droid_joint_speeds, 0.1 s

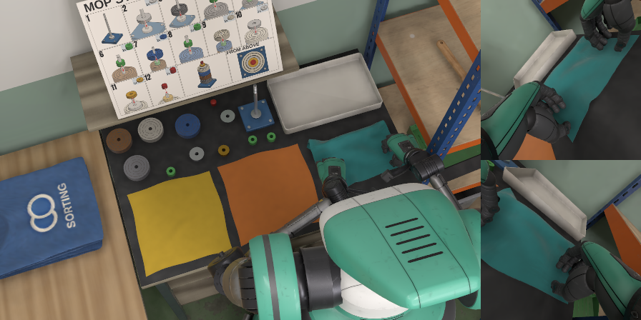R joints -5 26 -14 106 16 -49 10, 452 -203 17, 11 2 -99, 97 20 12, 24, tips 15 30 124, 21 68 125, 4 69 126, -13 69 122, -28 71 109. L joints 20 18 -63 100 -12 -69 58, 403 -29 16, 10 2 -99, -98 17 -10, 25, tips 15 -28 124, 21 -68 125, 4 -68 125, -13 -69 122, -28 -70 109. Torso joints 358. Base. Camera -261 254 1709, 41 -1 -91, -12 -99 -4

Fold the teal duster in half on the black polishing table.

[-0.18, 0.05, 0.05, 0.15, -0.02, 0.02, 0.03, 0.61, -0.008, -0.017, -0.005, 0.000, 0.000, 0.000, 0.000, 0.000, 0.000, 0.000, 0.000, 0.000, 0.000, 0.000, 0.000, -0.07, 0.03, -0.03, 0.11, -0.07, -0.06, 0.03, 0.61, 0.000, 0.000, 0.000, 0.000, 0.000, 0.000, 0.000, 0.000, 0.000, 0.000, 0.000, 0.000, 0.000, 0.000, 0.000, 0.000, 0.000, 0.000, 0.00]
